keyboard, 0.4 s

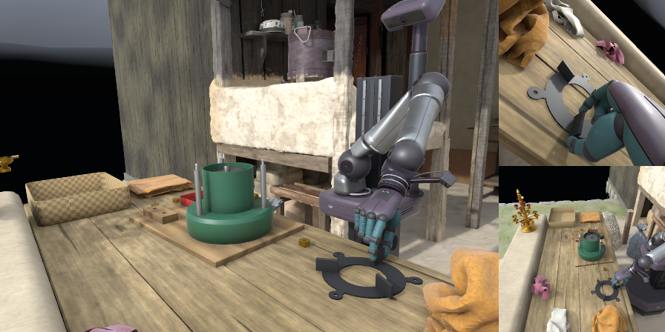R 258 323 667, -15 98 -15, -70 -21 -68, 24, tips 16 20 124, 16 74 125, 6 43 71, -10 40 62, -21 39 56. Base. Camera 347, -1 19 98, 100 4 0

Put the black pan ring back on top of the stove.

> a1 r19 x15 thumb 0 1 0 index 0 -1 -1 middle 0 0 -3 ring 0 0 -2 little -1 0 -2
